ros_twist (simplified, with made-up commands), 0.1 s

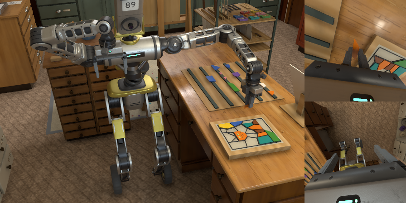R 318 -126 352, 0 0 -100, 0 -100 0, 110. L 330 547 70, -1 0 -100, 99 16 -1, 19. Base. Camera 1485 -179 931, -83 16 -54, 22 97 -5

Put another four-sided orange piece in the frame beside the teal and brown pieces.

right_twist: {linear: {x: 0.000, y: 0.000, z: 0.000}, angular: {x: 0.00, y: 0.00, z: 0.00}}
right_gripper: {position: 0.110}
left_twist: {linear: {x: 0.208, y: -0.106, z: -0.035}, angular: {x: 0.02, y: 0.06, z: -0.49}}
left_gripper: {position: 0.015}
cmd_vel: {linear: {x: 0.000, y: 0.000}, angular: {z: 0.00}}
